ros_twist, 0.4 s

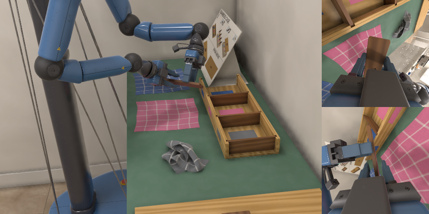R 368 -61 143, 72 38 -58, -33 -55 -77, 36. L 427 -68 136, -33 -56 -76, -38 -66 64, 53. Base. Camera 258 -1545 825, 3 88 -47, 100 -7 -7

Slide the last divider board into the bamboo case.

right_twist: {linear: {x: 0.001, y: 0.000, z: -0.001}, angular: {x: 0.00, y: 0.00, z: 0.00}}
right_gripper: {position: 0.000}
left_twist: {linear: {x: 0.000, y: 0.000, z: 0.000}, angular: {x: 0.00, y: 0.00, z: 0.00}}
left_gripper: {position: 0.043}
cmd_vel: {linear: {x: 0.000, y: 0.000}, angular: {z: 0.000}}
